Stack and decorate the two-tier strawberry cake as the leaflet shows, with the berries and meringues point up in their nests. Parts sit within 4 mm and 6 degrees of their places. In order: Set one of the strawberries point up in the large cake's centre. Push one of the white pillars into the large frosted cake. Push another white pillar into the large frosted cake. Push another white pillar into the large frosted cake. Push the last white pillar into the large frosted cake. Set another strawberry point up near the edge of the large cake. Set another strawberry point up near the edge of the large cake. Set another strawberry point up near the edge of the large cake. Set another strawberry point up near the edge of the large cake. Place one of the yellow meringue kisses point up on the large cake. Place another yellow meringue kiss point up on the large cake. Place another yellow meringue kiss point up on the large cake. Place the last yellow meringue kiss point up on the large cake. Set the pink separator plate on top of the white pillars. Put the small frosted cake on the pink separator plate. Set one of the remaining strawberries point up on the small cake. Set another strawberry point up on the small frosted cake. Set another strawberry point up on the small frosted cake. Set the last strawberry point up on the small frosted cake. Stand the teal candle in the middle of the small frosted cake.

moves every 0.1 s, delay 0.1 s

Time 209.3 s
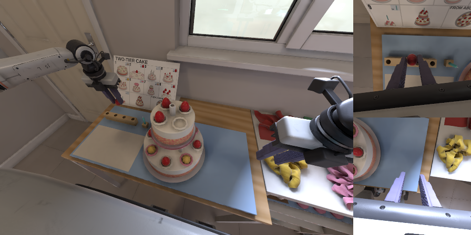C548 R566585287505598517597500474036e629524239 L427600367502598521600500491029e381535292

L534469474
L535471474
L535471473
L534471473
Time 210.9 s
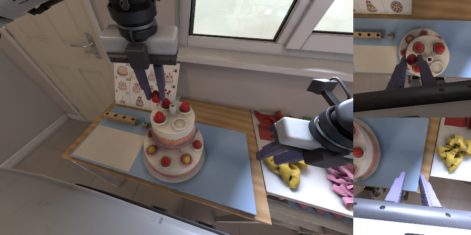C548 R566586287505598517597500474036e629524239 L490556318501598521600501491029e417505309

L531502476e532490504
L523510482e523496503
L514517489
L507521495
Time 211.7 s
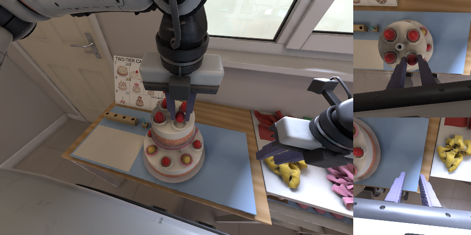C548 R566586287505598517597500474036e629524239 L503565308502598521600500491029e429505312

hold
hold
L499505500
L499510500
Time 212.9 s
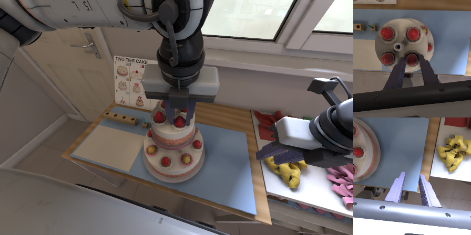C548 R566586286505598517597500474036e629524239 L503567308502598521600500491036e429506313

L497478503
L493477507500501500500
L484480515500502500500
L476485523500503500500e474501494
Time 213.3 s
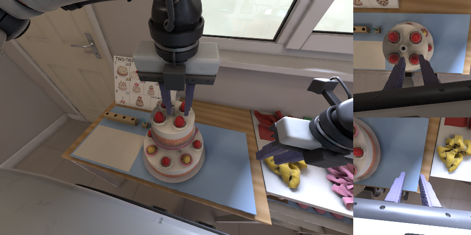C548 R566586287505598517597500474036e629524239 L499558311502598521599500489036e425504311

L469493530500503500500e467508494
L466501534500504500500e465514494
L465509535500504501500
L465514535500504501500
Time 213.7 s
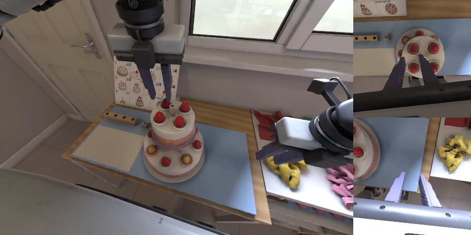C548 R566586287505598517597500474036e629524239 L485558325504598520599500484036e410510308

L466518534501503500500
L467521533501503500500
L468525531500503500500
L470529529500503501500
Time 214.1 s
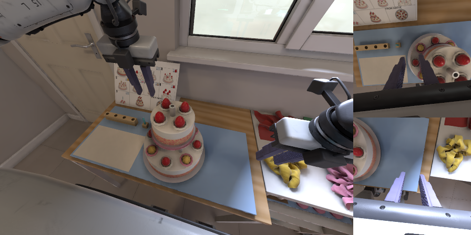C548 R566586286505598517597500474036e629524239 L470567339505598520598499479036e398520305

L473533527501503500500
L475537525501503500500
L479541521e487515492
L484545516500502500500e491513494
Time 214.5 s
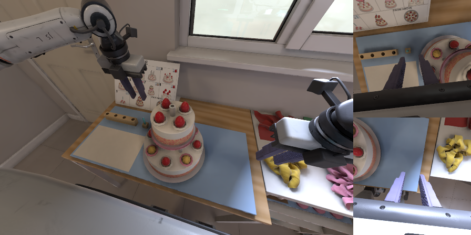C548 R567586286505598517597500474036e629524239 L460583350505598520597500475036e391528301

L490547510
L495549505
L499544502
L500537500
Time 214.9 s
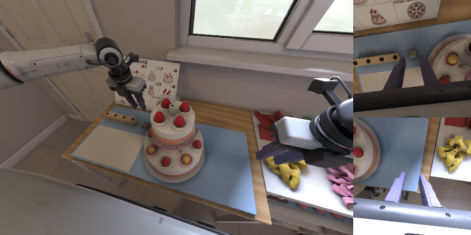C548 R566586286505598517597500474036e629524239 L457604353506598519596500473036e389534300

L500528500501500500500
L500520500
L501510500
hold
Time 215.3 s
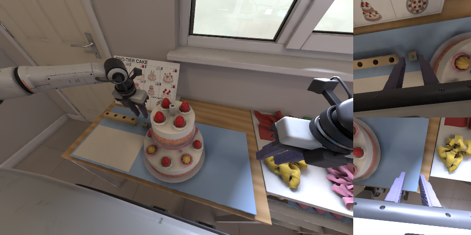C548 R566586287505598517597500474036e629524239 L457613353506598520596500473036e389538300

hold
hold
L499517501500500500485
L499533501
L499530500
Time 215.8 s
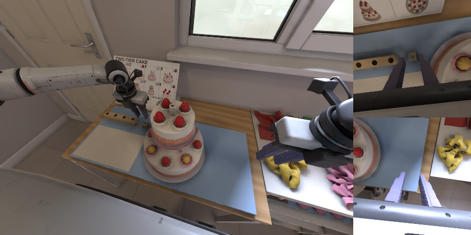C548 R566586287505598517597500474036e629524239 L456618353505598520596500473036e390540301

L500515500
L500505500
hold
hold
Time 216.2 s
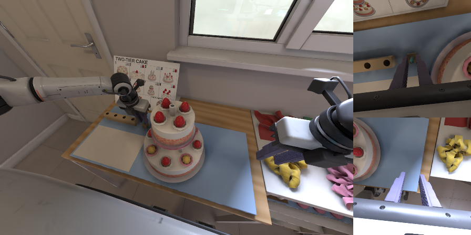C548 R566586287505598517597500474036e629524239 L456624353506598520596500473021e390542301

L500500500500500500487
hold
hold
hold
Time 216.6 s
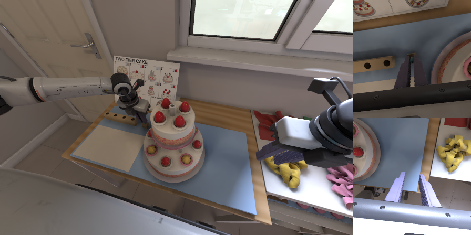C548 R566586287505598517597500474036e629524239 L456624353506598520596500473009e390542301

L500496500
L500490500
L500480500
L500472500
L500462500e498485499
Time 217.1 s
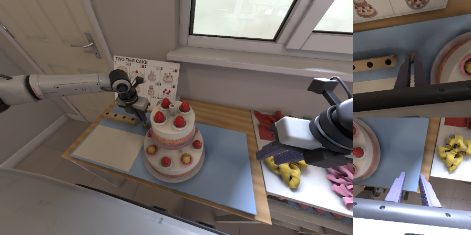C548 R566586286505598517597500474036e629524239 L456618353506598520596500473009e389539300

L500453500e498482498
L501448500e501481500
L501448498
L505448496
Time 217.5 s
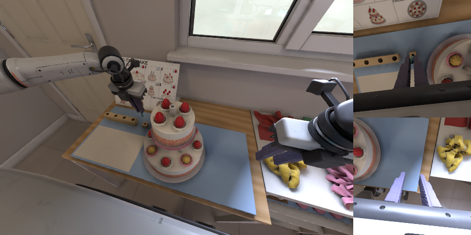C548 R566586286505598517597500474036e629524239 L457598353506598520596500473009e389532300

L510449491500501500500
L516452486500502501500
L521455482500503501500
L525459479499503500500e517477508
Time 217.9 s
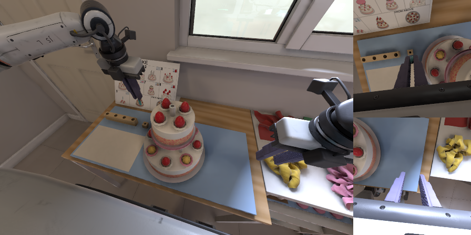C548 R566586287505598517597500474036e629524239 L462576349506598521596501471009e393524302

L528462476499503500500e518478508
L530465473500503500500e520479508
L532468472500504500500
L533471471500504500500
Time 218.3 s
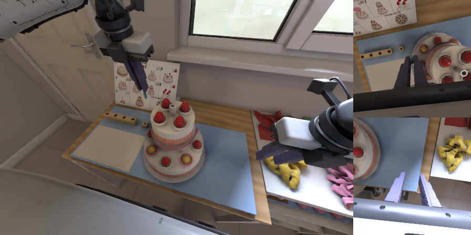C548 R566586286505598517597500474036e629524239 L474559338507598520594501467009e402514306

L534474469499504500500
L535478468499505500500
L537481468500505499500
L531488473500504499500e526483502
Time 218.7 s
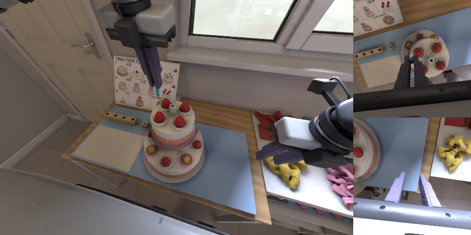C548 R566586287505598517597500474036e629524239 L490548324508598519592501460009e415506309

L519496483
L509503492499501500500
L503506498
L501505500
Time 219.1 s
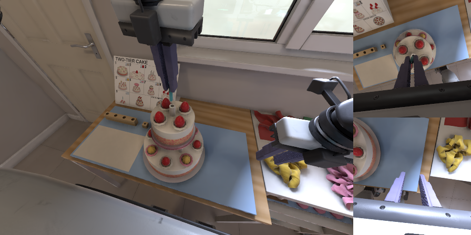C548 R566586286505598517597500474036e629524239 L497547317508598519591501458009e420503309

hold
L500501500
hold
hold
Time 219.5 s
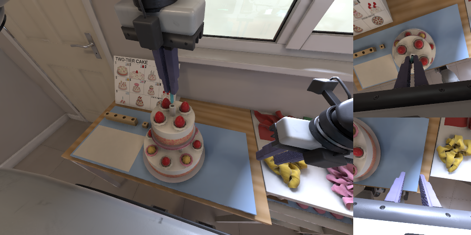C548 R566586287505598517597500474036e629524239 L497548317509598519590500457009e419504309

L500504500
L500509500
L500509501
L500507501
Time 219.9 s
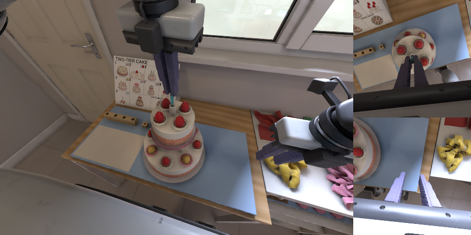C548 R566586287505598517597500474036e629524239 L497551317509598519590500457009e419505310

L500509500
L500511500
L500510500
L500509500501500500527
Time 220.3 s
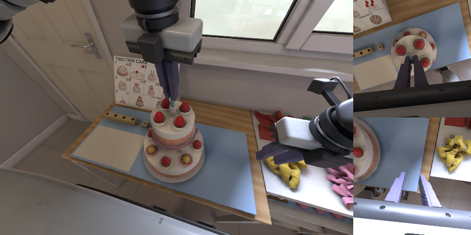C548 R566586286505598517597500474036e629524239 L497555318509598519590500457009e419507311

L500506500
hold
hold
hold
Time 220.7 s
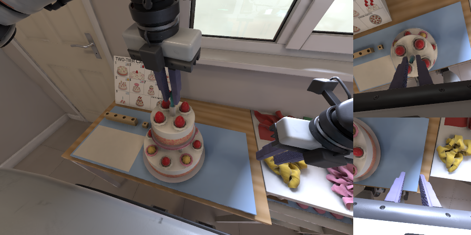C548 R566586287505598517597500474036e629524239 L497557318509598520590501457036e418508311

hold
L500498500
L500490500
L499480500
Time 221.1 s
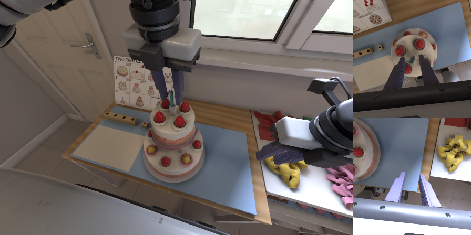C548 R566586286505598517597500474036e629524239 L497556318509598519591501457036e418507311

L497473500
L493472501
L484478502499499500500e487489490
L475487503499498500500e475489485
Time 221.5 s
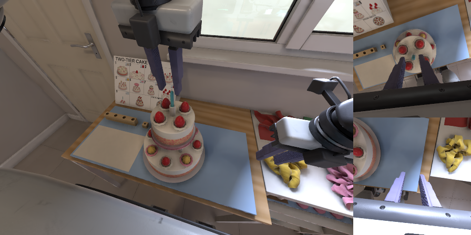C548 R566586287505598517597500474036e629524239 L495545318509598519590500457036e416502308

L463499504500498500500e465501485
L455509505500497500500e459514486
L452518506499497500500e458522485
L453523506499497501500e459524483
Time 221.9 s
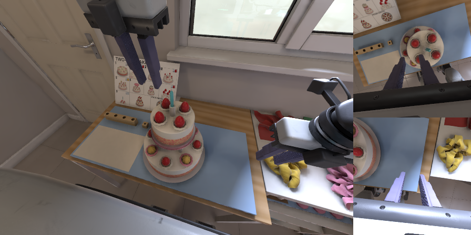C548 R566586286505598517597500474036e629524239 L478545320509598519592499461036e399507301

L454527506499497501500
L455528506499497501500
L456530505499497501500
L457530505499497501500
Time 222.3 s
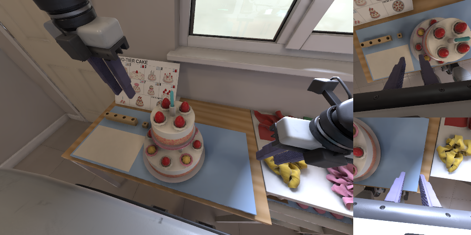C548 R566586287505598517597500474036e629524239 L458557322507598518594499465036e383519291

L458531505499497501500
L458532505500497501500
L459532505500497501500
L460532505499497500500
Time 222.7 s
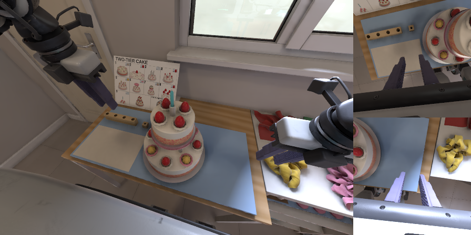C548 R566586286505598517597500474036e629524239 L440571324506598518595500469036e372530277

L465529505499497500500
L470524504500498501500
L478518502
L485513501500499501500
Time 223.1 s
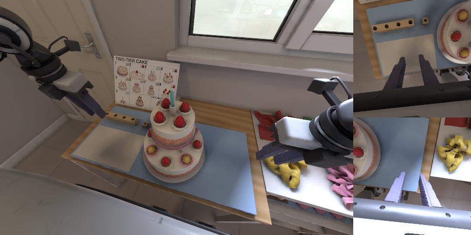C548 R566586286505598517597500474036e629524239 L425583326505598517596500472036e367536266

L492507501
L498502501500499500500
hold
L500500500
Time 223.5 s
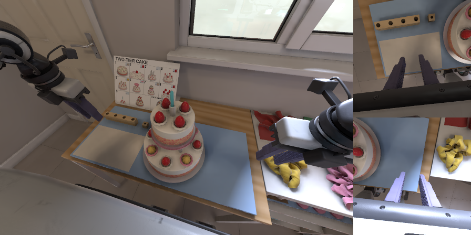C548 R566586286505598517597500474036e629524239 L422586327505599517596500473036e366536264

hold
L500500500
hold
hold
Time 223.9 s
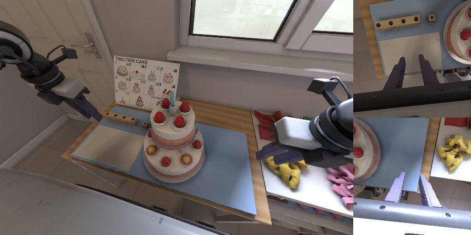C548 R566586287505598517597500474036e629524239 L422586327505598517596500474036e366536264

hold
hold
hold
hold
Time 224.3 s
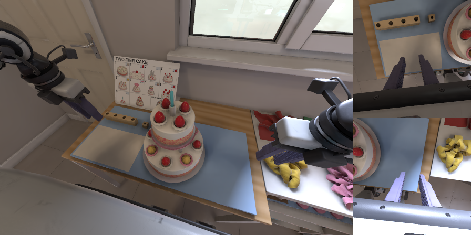C548 R566586287505598517597500474036e629524239 L422586327505598517596500474036e366536264

done
